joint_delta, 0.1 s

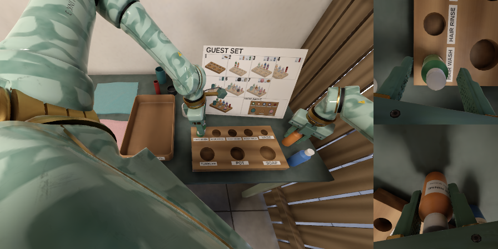R joints 89 2 -104 36 -110 89 -172, 622 -94 870, -1 0 -100, -1 -100 0, 34. L joints -50 134 31 130 90 -41 32, 393 206 920, 15 -23 -96, -84 -54 0, 60. Torso joints 325. Base. Head 42 55. Camera 125 48 1350, 43 39 -82, 67 -74 0

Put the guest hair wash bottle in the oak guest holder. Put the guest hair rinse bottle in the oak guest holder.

R500499500499500501499495 L583480498524608455466500 B500500500
